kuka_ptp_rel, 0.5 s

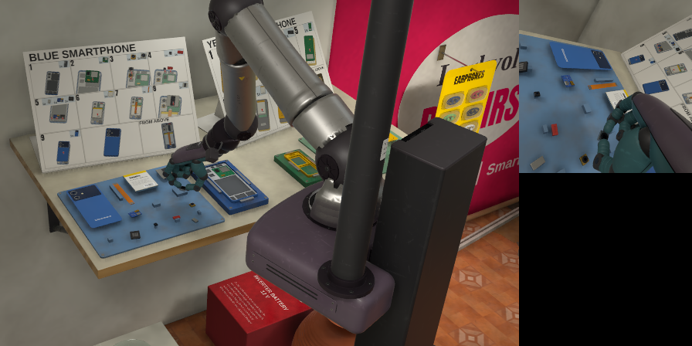R joints 6 61 -20 101 113 44 -141, 558 -94 40, 6 4 -100, 91 41 7, 3, tips 18 33 106, 18 59 108, 6 44 66, -10 41 59, -21 40 53. Torso joints 856. Base. Camera -525 971 1042, 53 -66 -53, -75 -66 7

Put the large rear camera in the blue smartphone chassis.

PTP_REL {A1 8.45, A2 8.33, A3 -3.00, A4 -20.76, A5 -22.22, A6 17.41, A7 3.85}
GRIP(0.0)
SET_middle({middle_x 0.0, middle_y 1.0, middle_z -1.4})
SET_ring({ring_x 0.1, ring_y 1.6, ring_z -1.3})
